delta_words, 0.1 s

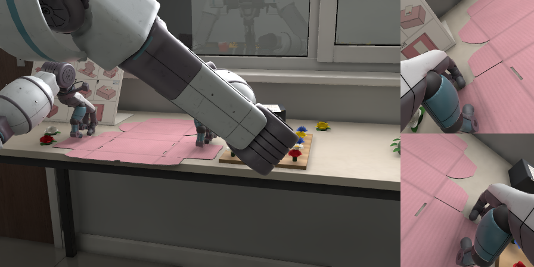R 7 445 1403, -5 99 -12, 28 13 95, 25, tips 24 27 133, 25 90 135, 9 54 93. L -416 445 1525, -4 99 -13, -28 -13 -95, 26, tips 24 -26 133, 25 -90 135, 8 -54 93. Base. Camera 1199, 0 28 96, 100 2 0

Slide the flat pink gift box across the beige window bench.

R right 1 up 15 away 15 ccw 2 open 2t500500500i499503502m501500500 L right 6 up 17 away 15 cw 1 close 1t501500501i500500500m501500500 B500500500
